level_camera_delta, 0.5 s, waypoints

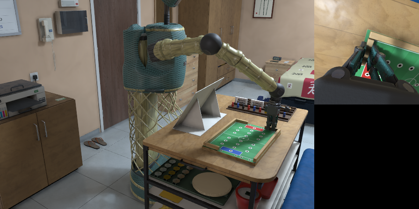R 682 709 1533, 0 100 0, -61 0 -79, 13. Base. Camera 749, 0 34 94, 100 1 0

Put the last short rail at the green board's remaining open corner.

R500500500501500500513 B500500500
